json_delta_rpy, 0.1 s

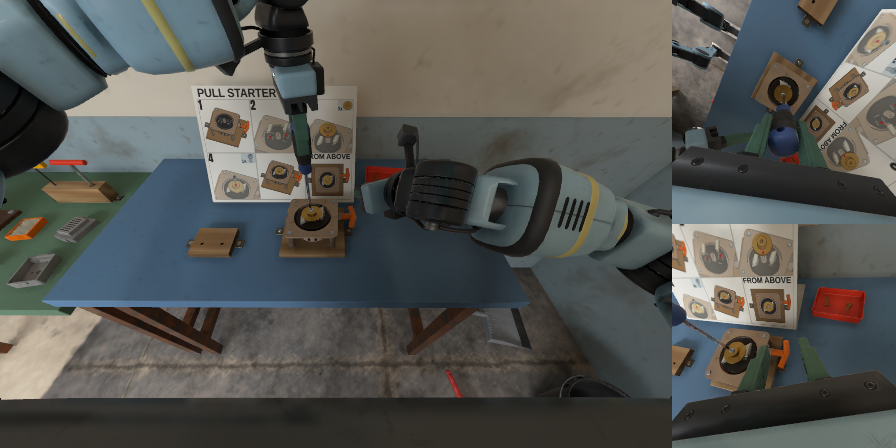R 563 -71 156, 74 28 -62, 35 -94 0, 40. L 573 63 262, 0 0 -100, 95 31 0, 33. Base. Head 0 50. Camera 203 0 473, 64 0 -76, 0 -100 0

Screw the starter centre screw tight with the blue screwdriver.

{"left": {"position": {"x": -0.5, "y": -0.7, "z": 0.0}, "rotation": {"roll": 0.0, "pitch": 0.1, "yaw": 12.3}, "grip": 0.22}}
